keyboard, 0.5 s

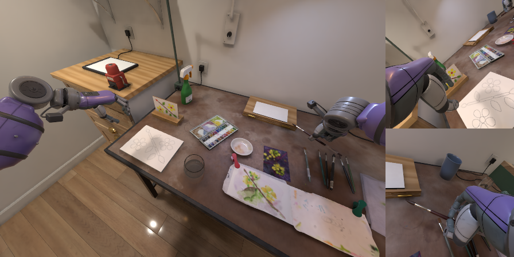R 500 429 347, -6 99 9, 94 3 33, 0, tips 18 38 106, 20 54 108, 6 45 63, -10 43 56. L -272 333 382, 20 96 20, -69 28 -67, 32, tips 15 -23 124, 21 -70 126, 4 -70 125, -13 -71 122. Base. Camera 522, 0 72 69, 100 0 0

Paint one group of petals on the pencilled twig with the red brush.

R> a34 r21 s19 q21
